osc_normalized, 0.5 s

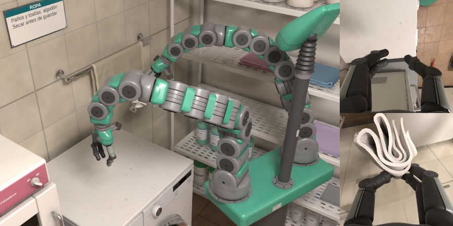R 579 294 1171, 46 37 -81, -33 92 23, 6, tips 0 -9 143, 12 18 146, -12 10 147. L 240 687 1102, 4 2 -100, -98 -17 -5, 33, tips 0 26 146, 12 -24 147, -12 -24 147. Camera -899 1138 2051, 71 -46 -53, -55 -84 0

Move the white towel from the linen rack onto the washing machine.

[0.047, 0.806, -0.176, 0.024, -0.200, 0.387, 1.00, 0.000, 0.000, 0.000, 0.000, 0.000, 0.000, 0.000, 0.000, 0.000, 0.000, 0.000, 0.000, 0.000, 0.000, 0.000, 0.47, 0.000, 0.000, 0.000, 0.000, 0.000, 0.000, 0.000, 0.000, 0.000]
